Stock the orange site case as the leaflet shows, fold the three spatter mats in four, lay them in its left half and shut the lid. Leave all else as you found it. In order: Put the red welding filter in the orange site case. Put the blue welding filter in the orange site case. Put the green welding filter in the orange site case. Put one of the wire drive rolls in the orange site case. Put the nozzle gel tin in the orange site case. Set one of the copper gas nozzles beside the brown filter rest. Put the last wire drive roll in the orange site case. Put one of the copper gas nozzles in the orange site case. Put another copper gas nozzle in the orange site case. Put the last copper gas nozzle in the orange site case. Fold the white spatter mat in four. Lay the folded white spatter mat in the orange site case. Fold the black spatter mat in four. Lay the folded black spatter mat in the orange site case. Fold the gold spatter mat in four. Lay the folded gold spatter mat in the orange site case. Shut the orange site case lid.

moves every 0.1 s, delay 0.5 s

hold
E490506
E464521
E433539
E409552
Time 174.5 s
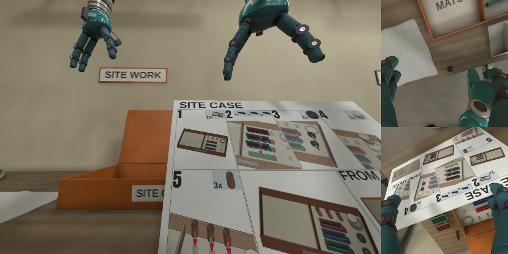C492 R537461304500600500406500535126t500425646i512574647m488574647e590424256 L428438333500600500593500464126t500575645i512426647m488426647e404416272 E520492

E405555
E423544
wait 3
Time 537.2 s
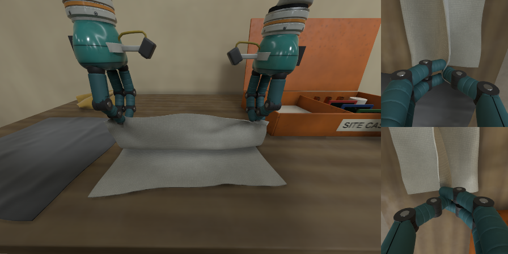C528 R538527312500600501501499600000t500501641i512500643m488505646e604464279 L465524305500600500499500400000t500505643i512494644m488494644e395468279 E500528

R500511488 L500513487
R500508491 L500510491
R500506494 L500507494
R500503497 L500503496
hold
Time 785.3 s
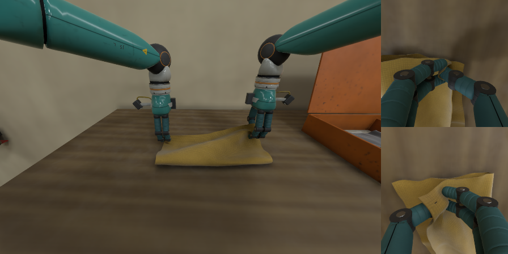C528 R553553337500600495498495400000t500496642i512505643m488505645e587471278 L479557339500600495501505600000t500501642i512496646m488497645e437480283 E500528

R501508501 L500503500
R500506500
hold
hold
hold
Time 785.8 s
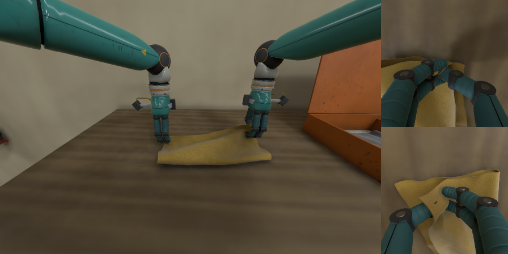C528 R553556341500600495498495400000t500496642i512505643m488505645e581474280 L479558338500600495502505600000t500501642i512496646m488497645e436480283 E500528

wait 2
R498500500 L499500500
R496500500 L497500500
R495500501 L496500500
R496500501t500516491i500487494 L496501500t500483490i500517491m500515492
R498500500t500506496i500497498m500496497 Lt500493495i500508495m500506496
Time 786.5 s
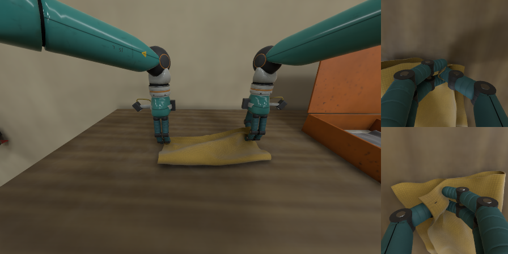C528 R553559341500600495498495400000t500496642i512505643m488505645e581476280 L479559338500600495502505600000t500501642i512496646m488497645e436480283 E500528

Rt500485502i500516502m500516501 Lt500512502i500490500m500489501
Rt500470504i500528503m500527502 Lt500526504i500478501m500477502
Rt500467504i500531503m500530502 Lt500529504i500476501m500474502
Rt500479502i500520501m500520501 Lt500521502
Rt500492500i500509500m500509500 Lt500508500i500493500m500492500
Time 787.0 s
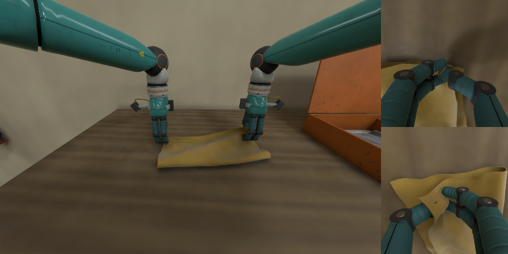C528 R551559342500600495498495400000t500496642i512505643m488505645e579476280 L477559338500600495501505600000t500501642i512496646m488497645e435480283 E500528

Ri500502500 Lt500501500m500498500
hold
Lm500501500
hold
hold
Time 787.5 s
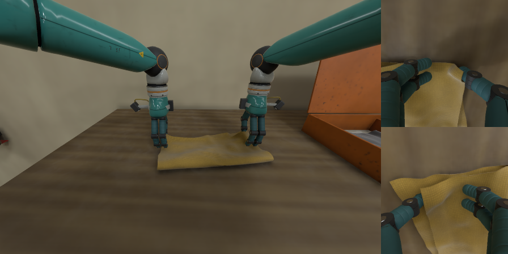C528 R551559342500600495498495400054t500463646i512535647m488534647e579476280 L477559338500600495502505600040t500529645i512472646m488472647e434480283 E500528

R500498502501500500500m500501500 L500496501501500500500t500501500i500499500m500499500
R501495505503500500500t500498500i500501500m500502500 L500492502503500500500t500503500i500497500m500496500
R502493509506500500500 L499487502504500500500
R503492511507500500500t500498500i500503500m500503500 L499485502503500500500t500504500i500496500m500496500
R503490510507500500500m500502500 L500484501502500500500t500503500m500497500
R503488509506500500500t500498500i500503500m500503500 L500484499502500500500t500504500i500496500m500496500
R503484504504500500500t500498500m500502500 L501483498502500500500m500497500
R502481499t500497500i500503500m500503500 L500483498t500504500i500496500m500496500
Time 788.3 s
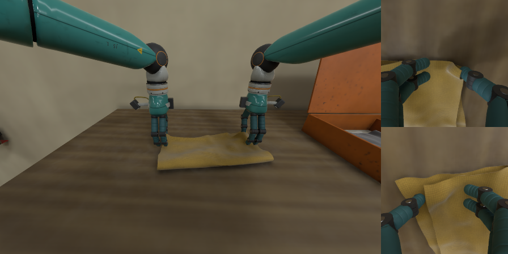C528 R551557343500600498498498400057t500462646i512536647m488536647e580476280 L477556339500600498502502600043t500531645i512470646m488470647e433479283 E500528

R504479496i500502500m500502500e510483498 L500483498501500500500
R504479494t500497500i500503500m500503500 L500483498t500504500i500496500m500496500
R503480492 L501484498501500500500
R503481490t500496500i500503500m500503500 L501483498t500504500i500496500m500496500
R504481488499500500500t500497500 L500483497501500500500
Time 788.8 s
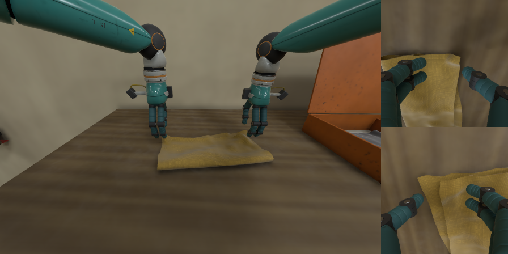C528 R553550347500600508499508400062t500460645i512539647m488539647e584471279 L477548339500600502502498600053t500535645i512466646m488465647e428473283 E500528

R504482488t500496500i500504500m500503500 L500483497502500500500t500504500i500496500m500496500
R504482488499500500500t500498500i500503500m500503500 L500484498
R505482488t500497500i500503500m500503500 L501484498501500500500t500503500i500497500m500497500
R504485489499500500500 L501486498
R503488490i500502500m500502500 L500488498t500502500i500498500m500498500
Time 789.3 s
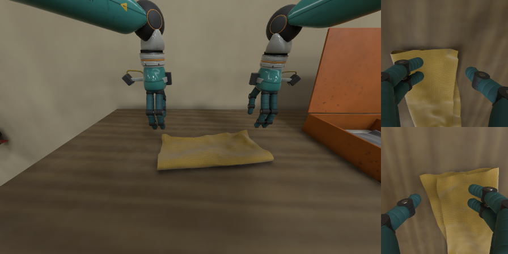C528 R554540344500600509499509400069t500456645i512542647m488542647e591463277 L477539338500600504502496600061t500540645i512462646m488461647e425468283 E500528

R502490493 L500491499501500500500
R501492495 L500493500
L500496500
R500499499
hold
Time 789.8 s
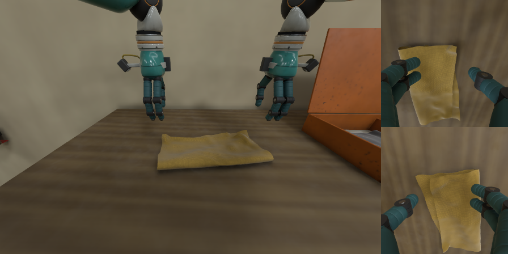C528 R557530337500600508499508400077t500452646i512546647m488546647e597457273 L477530337500600506502494600070t500544645i512457646m488457647e422463282 E500528

hold
B500498498
B500493493
B500485485
B500477477
B499472472
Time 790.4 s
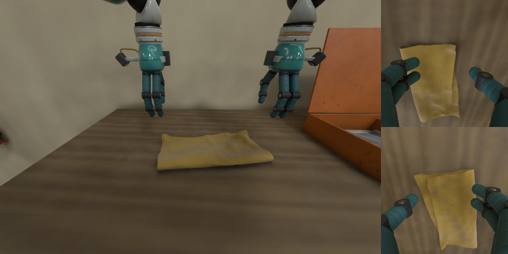C528 R557527335500600507499507400078t500452646i512547647m488547647e599455272 L477527337500600507502493600072t500545645i512456646m488456647e422461282 E500528

B499469469
B499468468
B499469469
B499473472
R500500500 B499478477
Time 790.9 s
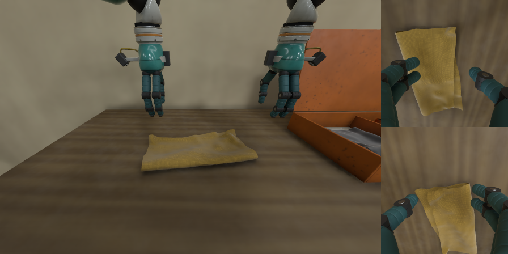C528 R557527335501600507499507400078t500452646i512547647m488547647e600455272 L477527337500600507502493600072t500545645i512456646m488456647e422461282 E500528

B500484483
B500492491
hold
hold
hold
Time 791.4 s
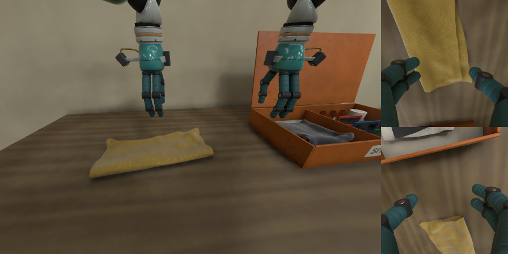C528 R557527335500600507499507400078t500452646i512547647m488547647e597455272 L477527337500600507502493600072t500545645i512456646m488456647e419461281 E500528

hold
hold
hold
hold
R498500499
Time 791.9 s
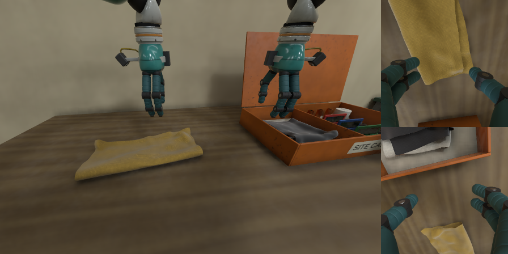C528 R557527335500600507499507400078t500452646i512547647m488547647e600455272 L477527337500600507502493600072t500545645i512456646m488456647e422461282 E500528

R492501497500503500500 L499502501500503500500
R483502494500506501500 L497504502500506500500i500499500m500499500
R472503490501509502500 L495506503499509500500
R463504487501512502500 L494507504499512500500t500501500
R460505486501514502500 L494509504499513500500i500499500
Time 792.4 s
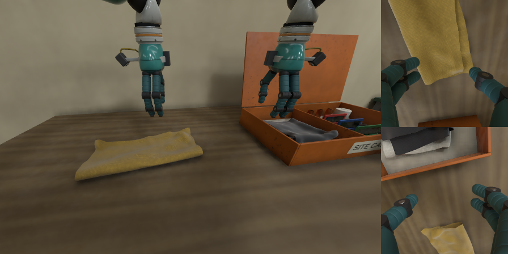C528 R557527335500600507499507400078t500452646i512547647m488547647e599455272 L477527337500600507502493600072t500545645i512456646m488456647e422461282 E500528

R460505486501514502500e482498509 L494509504500513500500
R461504486501514502500e480497509 L494509504500513500500
R460504486500513502500e479499509 L493508505499513500500t500501500i500499500m500499500
R460505486500513502500 L493508505499513500500
R461505486501514502500 L494509504499514500500i500499500
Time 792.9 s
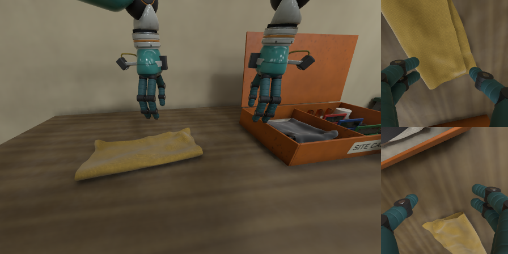C528 R543529330499600509483508402078t500452646i512547647m488547647e596455273 L475530338501600506517494598073t500546645i512456646m488456647e421463282 E500528

R462505488501514502500 L494509504500514500500m500499500
R464507490500514502500 L494509504499513500500
R467510493500514502500 L493509504499513501500
R468511495500514503500e474505505 L494508504500513501500t500501500i500499500m500499500
R469512495500515503500 L494509504500513500500
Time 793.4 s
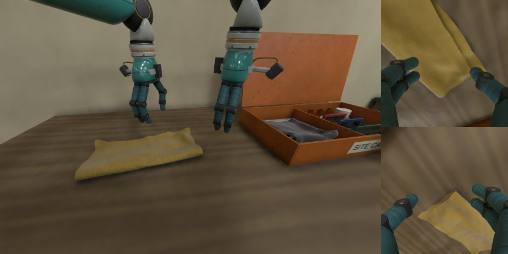C528 R524531324498599510460509409078t500452646i512547647m488547647e585455279 L472534340502600504538496592074t500546645i512455646m488455647e421466282 E500528

R469511496501515502500 L493508505499513500500m500499500
R470513496500514502500 L493509504499513500500i500499500
R470512496500514503500 L494508504499513500500
R469512496500514503500 L494509504499513500500
R469512496500514502500 L494509504500513500500t500501500i500499500m500499500
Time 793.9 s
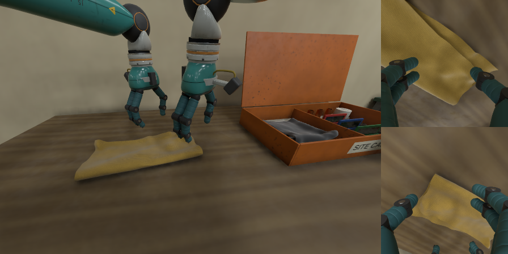C528 R503536319496599512435507424078t500452646i512547647m488547647e571458282 L469540342502600502563497578076t500547645i512454646m488454647e422469282 E500528

R469512496501514502500 L494509505500513500500
R470511496501514503500e471507497 L494508505499513500500
R474510497500513503500 L495507504499511500500
R478508498500511502500 L496506503500509500500i500499500m500499500
R483507498500508501500 L496505502500507501500
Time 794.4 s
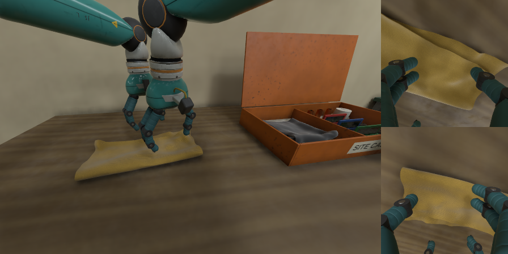C528 R486543317496599513417504445078t500452646i512547647m488547647e556463284 L465545345502600499580499560077t500547645i512454646m488454647e424473282 E500528

R488504498501505501500 L497504501500505501500
R494502499501503501500 L499502501500503500500
hold
hold
hold
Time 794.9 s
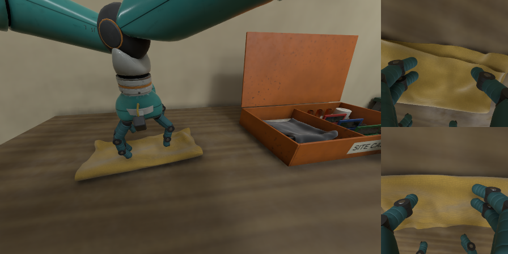C528 R472548315495599514406500466078t500452646i512547647m488547647e542468282 L462549347502600497591499542078t500548645i512453646m488453647e428476283 E500528

R500501500 L500501500
R500503501 L500503500
R499505501 L499506500500499501500
R499506501499499500500 L499506501
R499506501 L499505501
R499505501 L500505501500499500500
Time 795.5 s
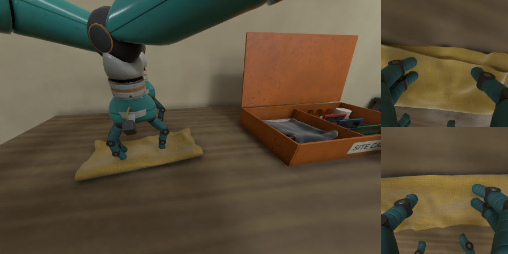C528 R469549315495599515405500469078t500452646i512547647m488547647e539469281 L462549347502600497592500539079t500548645i512453646m488453647e428476283 E500528

R499506501 L500506500
R500506501 L500506500499499501500
R500506501 L499506501
R500505502500500501500 L500505501
R499505502 L499505500500499500500
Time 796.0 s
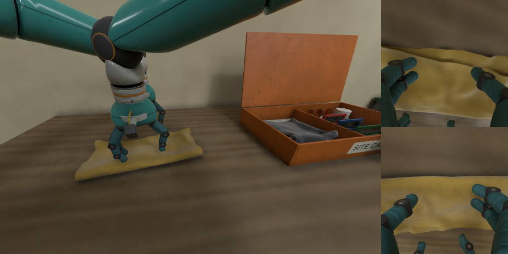C528 R469552316495599514405500469078t500452646i512547647m488547647e538471281 L461552347501600497592501540079t500548645i512453646m488453647e430478283 E500528

R499505501499499500500 L499506500
R499506500499499500500 L499506501500499501500
R500506501 L500506501
R500505501 L500506501500499501500
R499505501 L500506500
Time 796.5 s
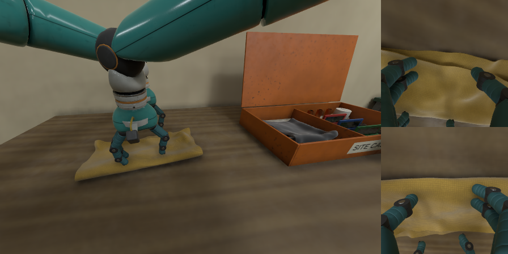C528 R469555316494599514405499469078t500452646i512547647m488547647e537474280 L461555348500600496591502541079t500548645i512453646m488453647e432480283 E500528

R499505501 L500505500
R499505502 L499505501500499500500
R500504501499499501500 L499504501
R500502500
R500500500500500500500
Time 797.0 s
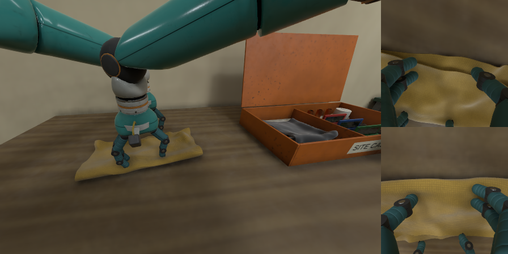C528 R468558317494599513405498468078t500452646i512547647m488547647e536476280 L461558348499600495590503543079t500548645i512453646m488453647e435482282 E500528

R500500500
hold
hold
R500501501 L500501500
R500503501 L500503500
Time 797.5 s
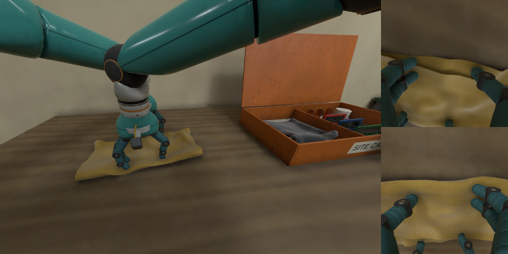C528 R468560317493599512406497467078t500452646i512547647m488547647e536478279 L461560348499600495590503544079t500548645i512453646m488453647e437483282 E500528

R499504500 L500505500
R499505500 L500505500
R499505500 L500505499t500501500
R500505500 L500506499
R500506501
Rt500502500i500499500m500499500 Lt500500501i500501500m500501500
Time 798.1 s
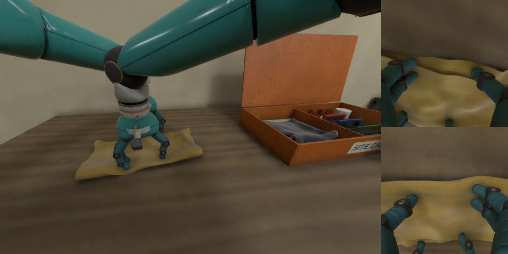C528 R468560317493599512406498467078t500452646i512547647m488547647e535478279 L461561348499600496590503544079t500548645i512453646m488453647e437483282 E500528

R500505500t500505500i500497500m500497500 L499506499t500496500i500504500m500504500
R499504500t500511500i500492500m500492500 L498506499t500488500i500509500m500509500
R497504500t500521498i500485499m500486499 L498505499t500478498i500517499m500516499
R497504499t500530495i500477498m500479497 L497505498t500471495i500523498m500523498
R497504499t500530494i500476497m500479497 L496504499t500472494i500523497m500524497
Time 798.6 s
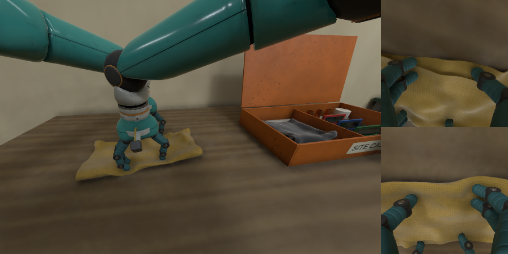C528 R468562318494599512405498467079t500451645i512547646m488547647e534479279 L461562348499600496590503544079t500548645i512453646m488452646e438484282 E500528

R498503500t500519496i500481498m500485498 L497503499t500483496i500517498
R499502501t500506499i500490499m500494499 L499502499t500496499i500508499m500508499
R499501501t500495503i500499502m500501501 L498501499500500500500t500506503i500499502m500500502
R498501500t500482505i500511503m500512502 L498501499t500518505i500487503m500488503
R498501500t500484505i500510504m500510503 L497502499t500515505i500489503m500490503
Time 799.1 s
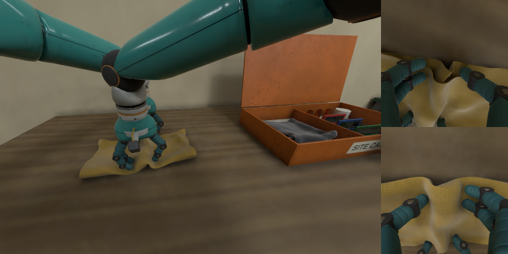C528 R467562317493599512406498467041t500474642i512533645m488530645e533480279 L459562348498600495590503544039t500525643i512469645m488468645e436484282 E500528

R497501499t500486503i500512503m500508502 L497503498t500513503i500488502m500489502
R497503499t500492502i500507503m500501501 L497504498t500507502i500495501m500495501
R497504499i500506502m500499500 L497505498t500506502i500497501m500497501
R498504500t500499501i500502501 L497505498t500502501m500499501
R497505500t500510498i500495499m500493498 L497506498t500491498i500507499m500507499
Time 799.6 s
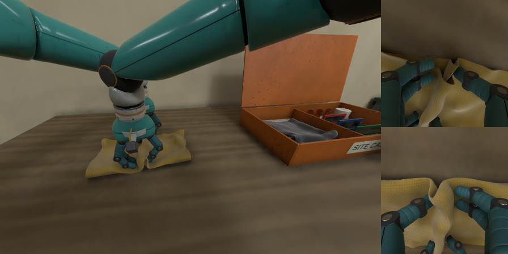C528 R466562317493599512406497467032t500476643i512524644m488526645e533480278 L459561347498600496590504544033t500524643i512475645m488475645e434484282 E500528

R497505499t500520494i500487497m500486496 L497506498t500481494i500515496m500515496
R496504499t500528490i500481494m500480494 L496506498t500473490i500522494m500521494
R498503500t500523491i500481495m500483495 L497505499t500478492i500519495m500519495
R498502500t500515495i500485497m500486497 L498503499t500485495i500514497m500515497
R498502500t500506499i500491499m500492499 L498502499t500493500
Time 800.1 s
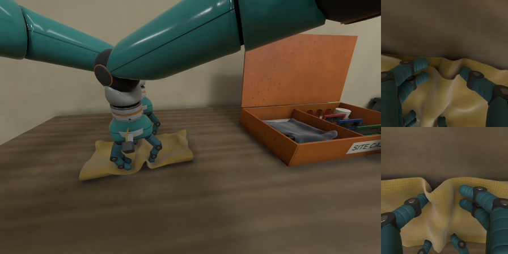C528 R464561317493599512406498467044t500468645i512528646m488529646e531480278 L457561347499600496590503544045t500531645i512468647m488469647e431483282 E500528

R497503499t500506499i500492499m500493499 L497504498i500506500m500508499
R497504499t500505500i500494499m500495499 L497505498t500497500i500503500m500506499
R497505499t500508498i500492498m500492498 L496506498t500495499i500505500m500508499
R496505499 L496507498t500496500i500503500m500506499
R496505499t500513495i500489497m500488496 L496507497t500488495i500509497m500511496
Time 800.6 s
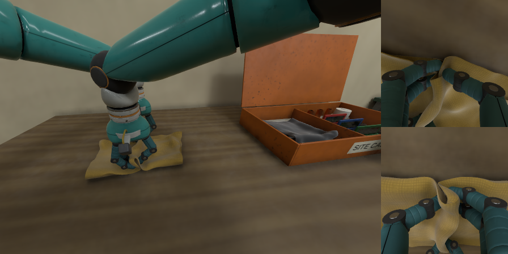C528 R463562316493599512406498467001t500493638i512511642m488511642e530480277 L456562346498600495590504544000t500506638i512490642m488488643e429483282 E500528

R496505498t500514494i500487496m500487495 L495507497m500511496
R495505498t500515493m500486494 L494506498t500485493i500511496m500514495
R495505498i500487495 L494506498t500485492i500512495
R495505498t500516493i500487495 L494506498t500484492m500515494
R495505498m500486494 L495506498i500512495
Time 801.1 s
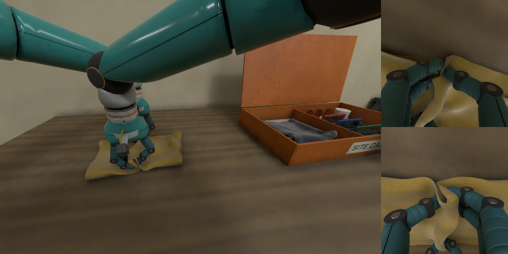C528 R462562316494599512405498467001t500492640i512510643m488510644e528481277 L455562346499600496590503544000t500507641i512491643m488490644e428483282 E500528

R496504498 L495506498
Rt500516492i500486494 L496505498
Rm500485493 Li500513494
Lt500483491m500515494
hold
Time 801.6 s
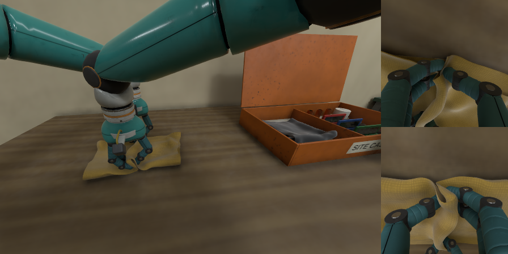C528 R460562316494599512405498468001t500492641i512509644m488510644e527481276 L454562345499600496590503543000t500506641i512492644m488491644e425483281 E500528

hold
R499498498 L498499499
R500491498 L498492499m500515493
R501481500 L500481500
R502473499i500485493 L502473499t500483491i500514494m500516493
R503471498t500517491 L502471498
R504472498500499500500 L503472498500499500500
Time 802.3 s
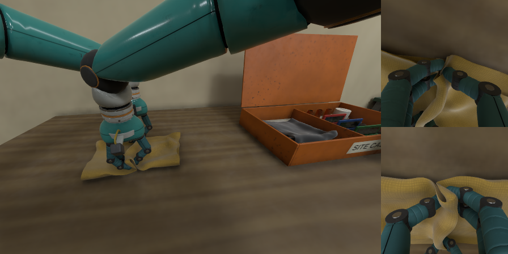C528 R460562315494599512405498467000t500492641i512509644m488510645e526481276 L453562345499600496590503543000t500506642i512492644m488491644e424483281 E500528

R505472499500497500500 L503472498500497500500t500483490i500515493m500517492
R506473499500496500500e511480505 L504472498500497500500t500482490
R508473498500496500500i500484493m500485493 L503472497500496500500
R509473498500496500500 L504473497501495500500
R509473499501495500500 L504473497501495500500
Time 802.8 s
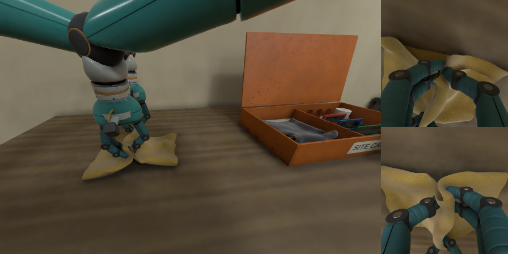C528 R461549315493599513406498467000t500492641i512510644m488510644e530474278 L454549344498600496590503544000t500505642i512492644m488491645e421476281 E500528

R510474499501494500500 L505474497501495500500
R511477500501494499500 L505476497501493500500
R512479500501493500500 L506480497501492500500
R513483501501492500500 L507483497501492499500
R515486502501491499500 L507487496501491499500
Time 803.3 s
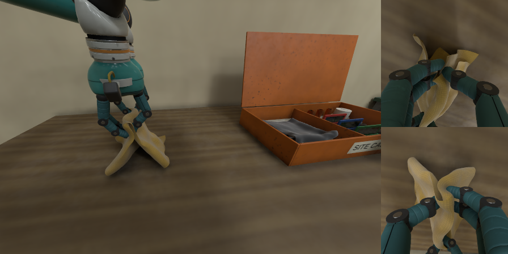C528 R464535314492599513408498461000t500492642i512510645m488510644e537463281 L455535343498600498587503550000t500505642i512492645m488491645e417467281 E500528

R516488502501490499500e517489501 L508489496501490500500
R517489503502490499500 L509490496501490500500
R517490503502490500500 L509490496501490499500
R517490503502490500500 L508490495501490499500
R516490503502490499500 L508490496502490499500
